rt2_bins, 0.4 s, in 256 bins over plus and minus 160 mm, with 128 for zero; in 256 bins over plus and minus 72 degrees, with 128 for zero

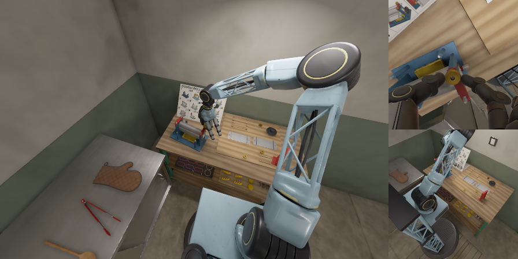R 616 335 1056, 0 0 -100, -64 -77 0, 28, tips 0 -27 176, 30 124 157, 0 24 177, -30 124 157. Base. Head 17 52. Camera 12 248 1775, 59 17 -79, 29 -96 1

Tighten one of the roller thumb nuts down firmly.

0 128 128 128 128 128 118 214 128 128 128 128 128 128 128 128 129 128 128 128 128 128 128 128 128
